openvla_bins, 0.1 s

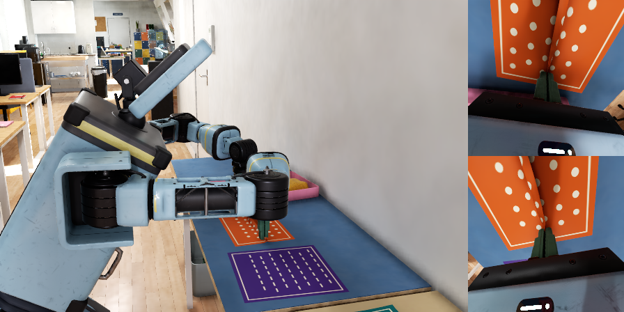R 87 232 1351, 2 97 26, 97 -8 24, 2. L 32 183 1536, 1 97 25, -97 8 -25, 2. Base. Camera 589, -1 -97 -26

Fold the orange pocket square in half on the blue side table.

128 128 128 128 128 129 2 128 128 128 128 128 128 2 128 128 128
